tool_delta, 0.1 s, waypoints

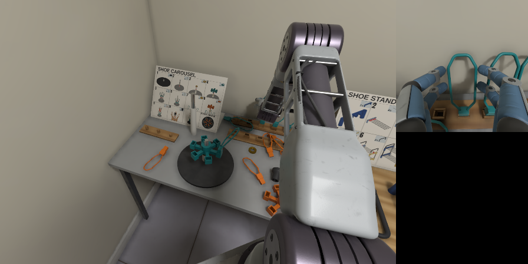R 375 598 837, 32 43 84, 93 0 -36, 60, tips 18 -38 147, 18 38 147, -18 38 147, -18 -38 146. Base. Head -19 44. Camera 698, 0 69 72, 100 0 0

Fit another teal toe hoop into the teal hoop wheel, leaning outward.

R500500499500500500492t500505500i500495500m500495500r500505500 B500500500 E498500
